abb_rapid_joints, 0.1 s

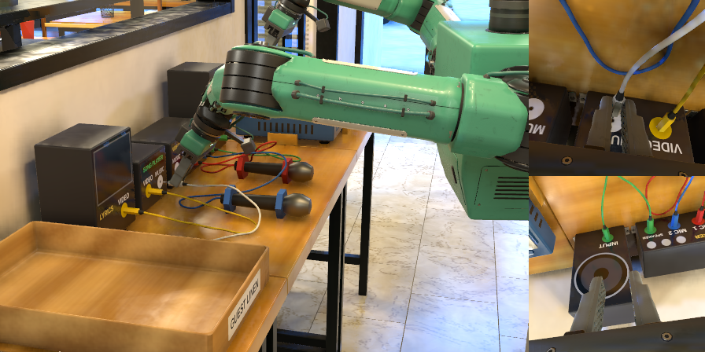R joints 3 98 19 120 87 -83 45, 499 -487 253, 48 -10 -87, 21 98 1, 25. L joints 98 -4 -108 78 -109 65 -102, 658 -168 50, 50 -11 -86, 21 98 0, 10. Torso joints 448. Base. Camera 397 1293 541, 5 -95 -31, -100 -5 0
T_ROB_R: MoveAbsJ [2.8,97.8,18.7,120.2,87.3,-82.7,44.7], vmax, fine, tool0;
T_ROB_R: g_MoveTo 25.5;
T_ROB_L: MoveAbsJ [98.1,-3.9,-107.6,78.2,-109.4,64.7,-101.8], vmax, fine, tool0;
T_ROB_L: g_MoveTo 10.5;
Set_torso [448.4];
Set_base [0.0,0.0,0.0];

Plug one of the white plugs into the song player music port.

T_ROB_L: MoveAbsJ [97.8,-4.4,-107.5,76.4,-109.0,64.3,-103.1], vmax, fine, tool0;
T_ROB_L: g_MoveTo 0.4;
Set_base [0.2,-0.1,0.0];
